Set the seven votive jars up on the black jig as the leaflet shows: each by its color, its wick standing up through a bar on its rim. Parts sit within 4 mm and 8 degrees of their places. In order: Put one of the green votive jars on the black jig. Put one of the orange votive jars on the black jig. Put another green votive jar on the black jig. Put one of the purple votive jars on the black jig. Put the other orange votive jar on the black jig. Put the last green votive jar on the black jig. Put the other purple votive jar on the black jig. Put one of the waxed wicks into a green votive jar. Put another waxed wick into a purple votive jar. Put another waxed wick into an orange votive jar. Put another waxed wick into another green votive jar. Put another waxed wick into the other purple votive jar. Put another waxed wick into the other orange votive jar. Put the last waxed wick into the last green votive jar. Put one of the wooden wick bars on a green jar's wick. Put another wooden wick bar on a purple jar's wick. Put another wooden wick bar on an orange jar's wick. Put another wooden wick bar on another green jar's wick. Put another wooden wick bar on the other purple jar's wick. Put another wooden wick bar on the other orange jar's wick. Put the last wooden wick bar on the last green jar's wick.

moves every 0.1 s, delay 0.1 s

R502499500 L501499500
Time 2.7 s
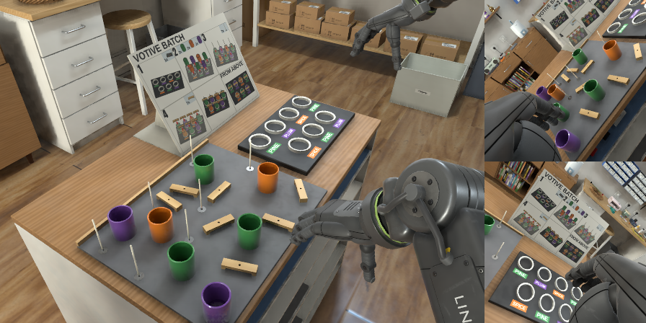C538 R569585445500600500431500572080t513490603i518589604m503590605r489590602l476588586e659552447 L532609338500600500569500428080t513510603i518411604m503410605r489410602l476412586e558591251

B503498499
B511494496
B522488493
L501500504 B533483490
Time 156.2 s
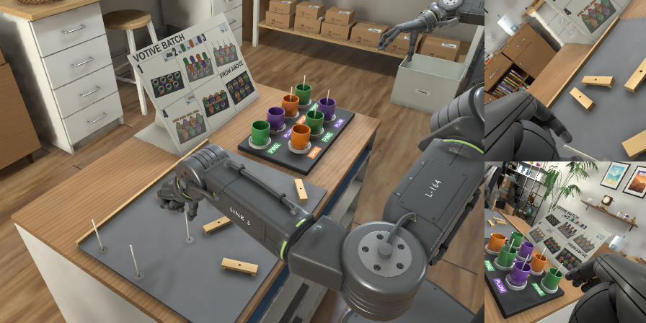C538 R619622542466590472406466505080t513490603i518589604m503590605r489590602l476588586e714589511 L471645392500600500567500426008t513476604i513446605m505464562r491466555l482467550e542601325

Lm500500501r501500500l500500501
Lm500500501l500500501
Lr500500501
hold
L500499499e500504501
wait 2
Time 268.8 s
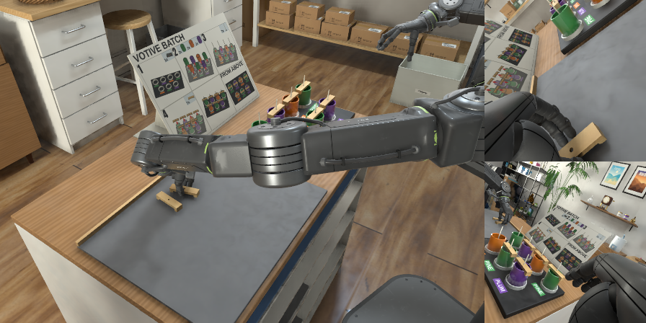C538 R619622542466590472406466505080t513490603i518589604m503590605r489590602l476588586e715589510 L465662430500600500472500404018t512476605i520445605m505446606r492466556l482467550e515593373

Lt500499499i500505500m500501499
Lt500495499i500501500m500502499
Lt501490497i499502499m500504498r499500498l500500499
Lt501487496i499503498m499506498l500500498
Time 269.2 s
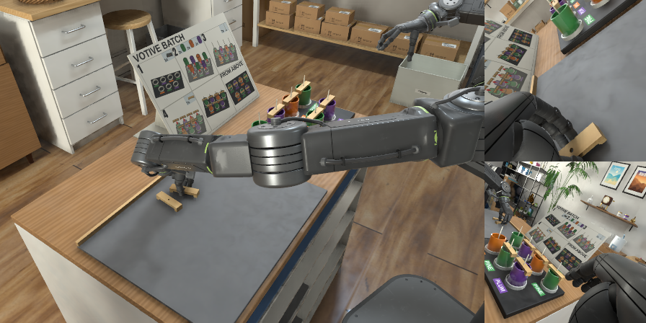C538 R619622542466590472406466505080t513490603i518589604m503590605r489590602l476588586e715589510 L465662430500600500472500404015t512475605i520448606m506448606r492466556l482467550e515593373

Lr500500497
Lt501489497i500505498l501500498
Lr500500498l501499498
Lr500500498
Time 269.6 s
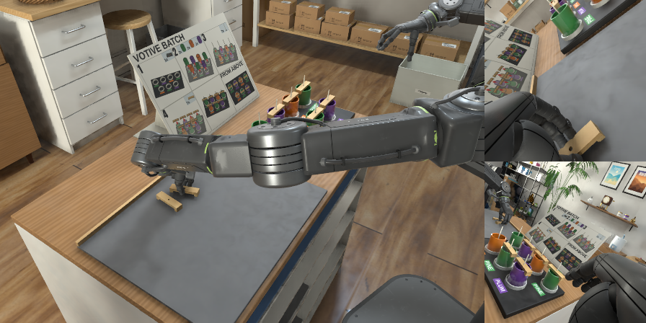C538 R619622542466590472406466505080t513490603i518589604m503590605r489590602l476588586e715589510 L465662430500600500472500404014t513474605i520447605m505448606r492466552l482467547e515593373

Li499505499r500500498l500500498
L501497499
L501494499r500500498l500500498
L501486499
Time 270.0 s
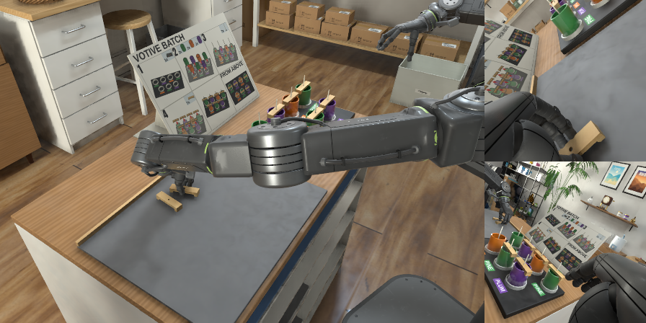C538 R619622542466590472406466505080t513490603i518589604m503590605r489590602l476588586e715589510 L465662430500600500472500404014t513474605i520447605m505448606r492466550l482467545e515593373

L501476500
L505466502501499500500r500499498l500499499
L511459506501496500500
L521457511500491500500
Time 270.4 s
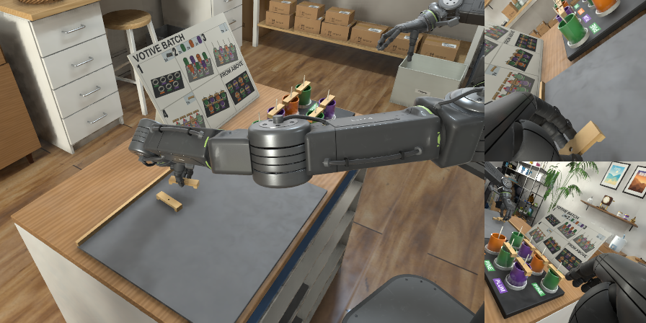C538 R619622542466590472406466505080t513490603i518589604m503590605r489590602l476588586e715589510 L465654431499600500472500404014t513474605i520447605m505448606r492466548l482466544e515590370

L531460518500486499500
L539466523500482499500
L543473526501479499500t500490497r499499499l500499499
L545479527501478500500
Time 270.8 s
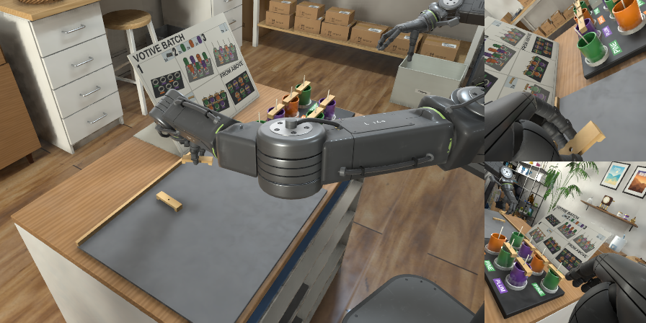C538 R619622542466590472406466505080t513490603i518589604m503590605r489590602l476588586e715589510 L475642437499600499489499401014t513474605i520447605m505448606r492465548l482465543e517585360

L546483527501478500500
L546486527501478499500
L547489528501478499500
L547491528501478499500e498492508
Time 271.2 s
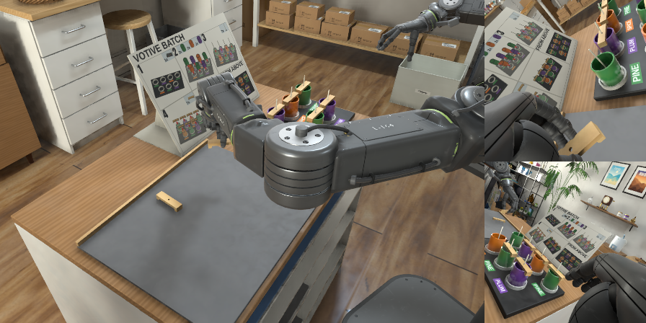C538 R619622542466590472406466505080t513490603i518589604m503590605r489590602l476588586e715589510 L490636446499600499514499401014t512474605i520447605m505448606r491465547l482464542e519583354

L547492528501478499500
L546492528501478499500
L546493527501478500500
L546494528501478500500
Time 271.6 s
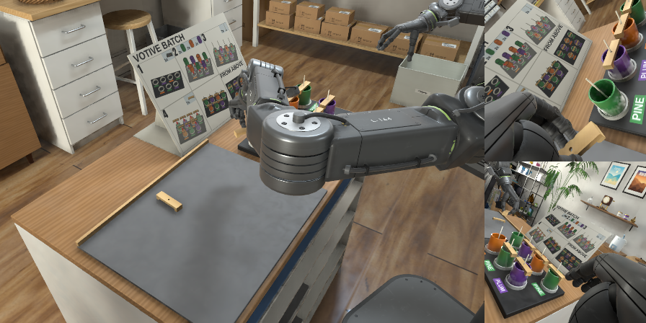C538 R619622542466590472406466505080t513490603i518589604m503590605r489590602l476588586e715589510 L506634455500600500539500408014t512474605i520447605m505448606r491465547l482464542e518581358

L546496527501478500500
L546497528501478499500
L546497528501478500500e495486558
L545497527500478500500e499481563
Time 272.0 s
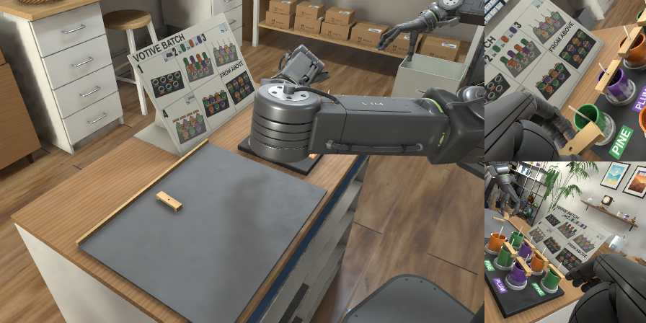C538 R619622542466590472406466505080t513490603i518589604m503590605r489590602l476588586e715589510 L521632465500600500561500421014t512474605i520448605m505448606r491465547l482464542e515578371

L544498526500479500500e505474566
L540498523500481500500e511472564
L532498519500484500500e514473554
L523499513500488500500e513478540
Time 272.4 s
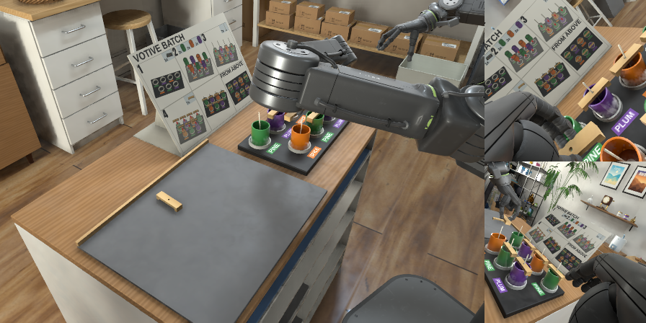C538 R619622542466590472406466505080t513490603i518589604m503590605r489590602l476588586e715589510 L536632474500600500578500437014t512474605i520448605m505448606r491465547l482464542e516570392

L515499508500492500500e511483527
L509499504e508489517
L504499501e504494508
hold
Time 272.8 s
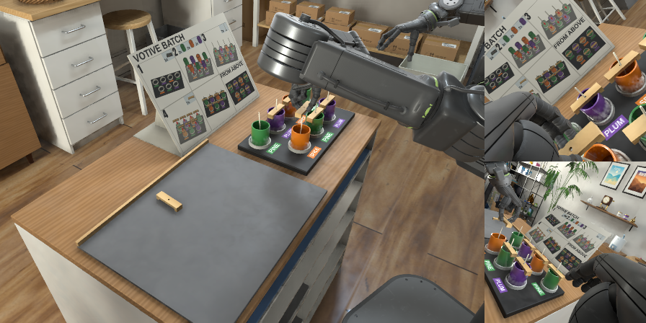C538 R619622542466590472406466505080t513490603i518589604m503590605r489590602l476588586e715589510 L541632477500600500583500445014t512474605i520448605m505448606r491465547l482464542e520564403

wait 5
L499500498500499500500
hold
hold
hold
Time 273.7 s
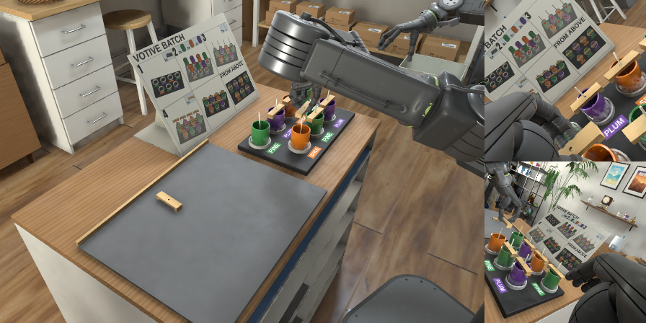C538 R619622542466590472406466505080t513490603i518589604m503590605r489590602l476588586e715589510 L541632477500600500584500445014t512474605i520448605m505448606r491465547l482464542e520563404

hold
L499502498500501500500
L499505497501503500500e501497499
L498510497e502495500
L499515497501503500500e502498503
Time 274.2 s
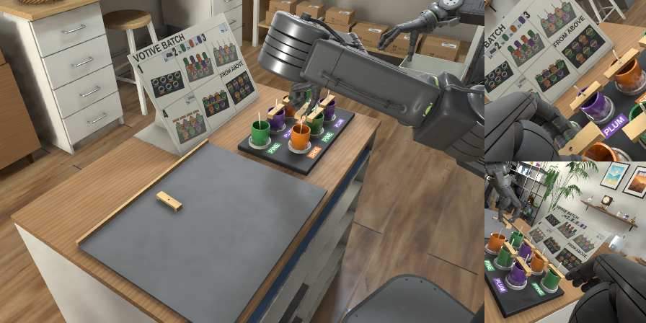C538 R619622542466590472406466505080t513490603i518589604m503590605r489590602l476588586e715589510 L541633476500600500583500444014t512474605i520448605m505448606r491465547l482464542e520563404

L499518498
L499520498
L499521499
L500520499
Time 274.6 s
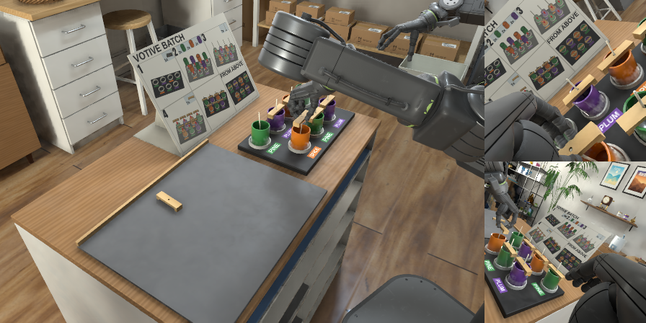C538 R619622542466590472406466505080t513490603i518589604m503590605r489590602l476588586e715589510 L540639476500600500582501442014t512474605i520448605m505448606r491465547l482464542e520563404

L500518499
L501515498
L500510499
L500507499
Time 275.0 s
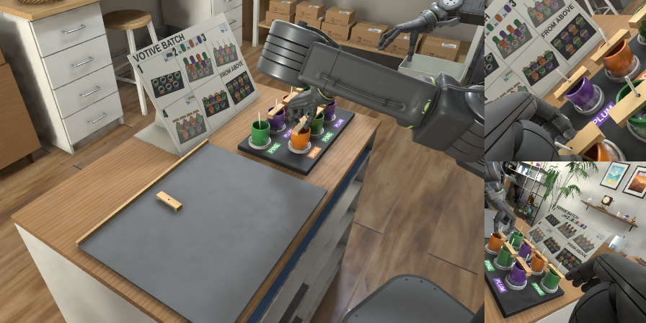C538 R619622542466590472406466505080t513490603i518589604m503590605r489590602l476588586e715589510 L540645476500600501582501443014t512474605i520448605m505448606r491465547l482464542e520567406

Li499506498m500506497r500499500
hold
hold
hold
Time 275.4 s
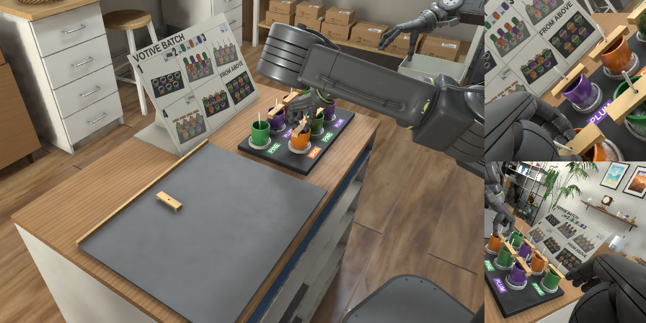C538 R619622542466590472406466505080t513490603i518589604m503590605r489590602l476588586e715589510 L540647476500600501582501443014t512474605i520448605m505448605r491464547l482464542e520568407

L500500498499500500500t500495499i500503499m500503499
Lt500499500i500499500m500500501
L500500499t500501500m500499500
Lt500501500i500498500m500498500
L500500499t500502500i500498500m500498499
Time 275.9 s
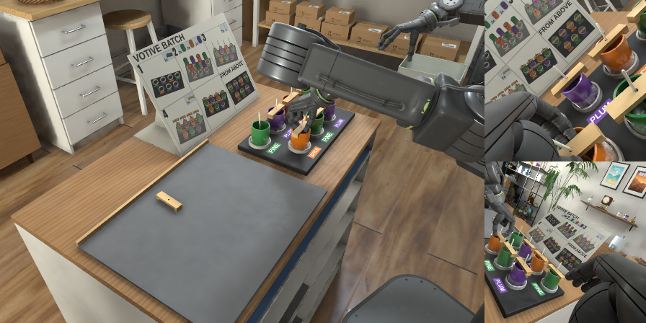C538 R619622542466590472406466505080t513490603i518589604m503590605r489590602l476588586e715589510 L540647476500600500582500443017t512476605i520447605m505447606r491464547l482464542e520568407

L500499499t500503500i500497500m500497500
L500495499t500508500i500492500m500492500r500502502l500501503
L500488499t501511499i500488500m500488500r500502503l500501502e502492499
L500478499i500491500r500501505l500501503e502486495
L499469499l501502503e502482491
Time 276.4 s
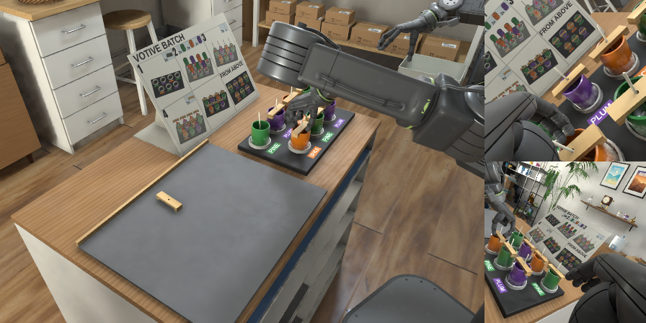C538 R619622542466590472406466505080t513490603i518589604m503590605r489590602l476588586e715589510 L540646476500600500582500442032t512484605i520438605m505438605r491466549l481465544e520568407

L494467501500498500500t500501500r500500502l501502503e502483490
L485470504500496500500r500500502l501501503e502487492
L471477509500491500500e501492495
L457483512500488500500r500500502e500497497
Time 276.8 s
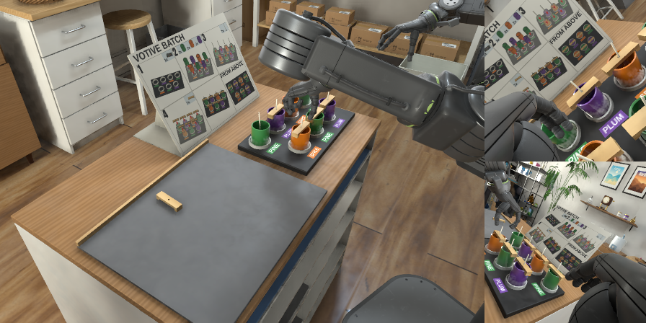C538 R619622542466590472406466505080t513490603i518589604m503590605r489590602l476588586e715589510 L538636477500600500583500444042t513488604i520434605m505433605r491466553l482467548e521562404

L447489513500485500500r500500502l500500501e500501501
L443493512500483500500l500500501e500504504
L441497510500482500500e500506507
L441499507501481501500
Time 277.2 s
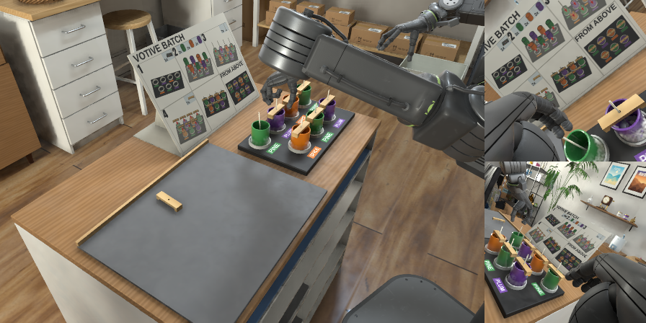C538 R619622542466590472406466505080t513490603i518589604m503590605r489590602l476588586e715589510 L523631481501600499591499458042t513488604i520434605m505433605r491466555l482467549e521561403

L442500503501481501500
L443500499500480501500
L445501495500479501500
L447502491500479501500
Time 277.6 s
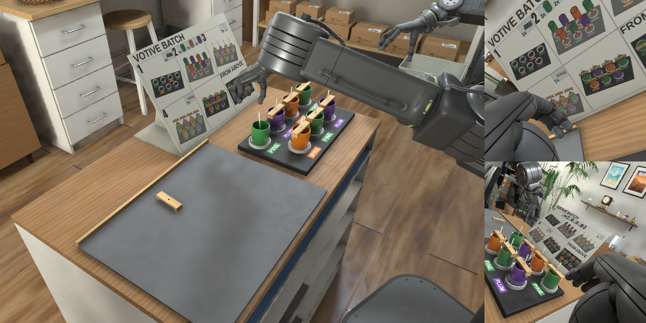C538 R619622542466590472406466505080t513490603i518589604m503590605r489590602l476588586e715589510 L503631484501600499598499479042t513488604i520434605m505433605r491466555l482467550e520564405

L449503486500479502500e501509509
L452503481500479502500e501507507
L455503476500478501500
L458504472500478501500
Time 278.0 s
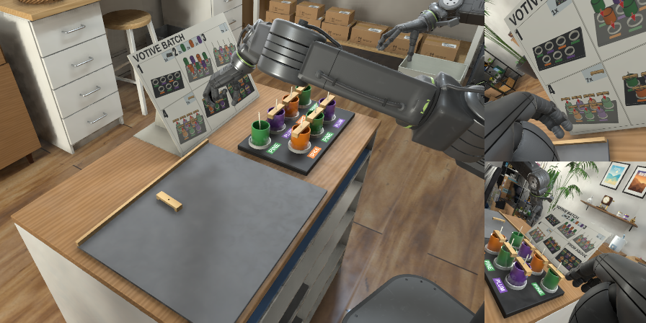C538 R619622542466590472406466505080t513490603i518589604m503590605r489590602l476588586e715589510 L485632480501600499600499503042t513488604i520434605m505433605r491466555l482467550e520567408

L461505467500478501500
L465506462500479501500
L469507458500479501500
L472508454500479501500e495506487
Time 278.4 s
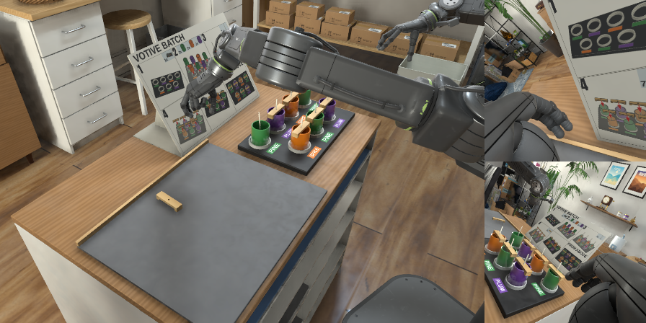C538 R619622542466590472406466505080t513490603i518589604m503590605r489590602l476588586e715589510 L472633470501600500596499528042t513488604i520434605m505433605r491466555l482467550e519571407

L476509450500480501500e494504484
L479510447500480501500e494502482
L483512445500481500500e494502479
L486514443500481500500e495502475
